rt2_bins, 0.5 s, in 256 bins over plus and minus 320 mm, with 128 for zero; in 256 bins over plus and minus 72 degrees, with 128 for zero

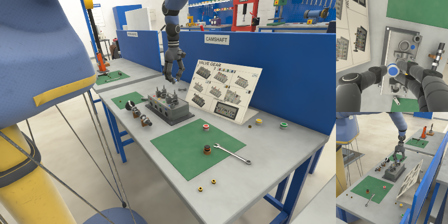R 669 -91 210, -4 2 -100, -97 24 5, 18, tips 0 -21 176, 15 19 178, -15 19 178. Camera -130 -714 539, 66 58 -47, 62 -78 -10

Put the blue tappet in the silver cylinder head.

0 107 118 113 130 129 144 250 128 128 128 128 128 128 128 128 128
